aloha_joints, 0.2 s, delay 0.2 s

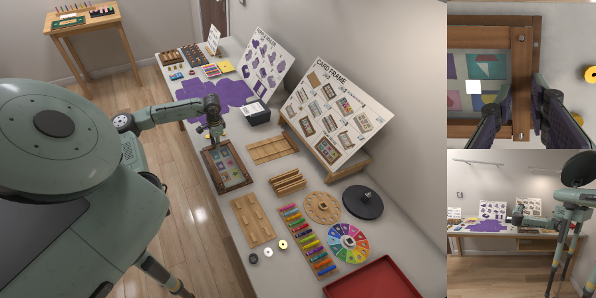R joints -64 95 82 112 -98 -95 -15, 677 56 50, 1 -1 -100, 56 83 0, 22. Torso joints 619. Base. Camera 92 -416 920, 51 38 -77, 55 -83 -4
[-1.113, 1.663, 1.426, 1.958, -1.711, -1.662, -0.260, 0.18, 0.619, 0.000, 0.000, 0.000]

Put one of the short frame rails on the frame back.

[-1.119, 1.667, 1.437, 1.965, -1.709, -1.647, -0.259, 0.10, 0.620, 0.000, 0.000, 0.000]
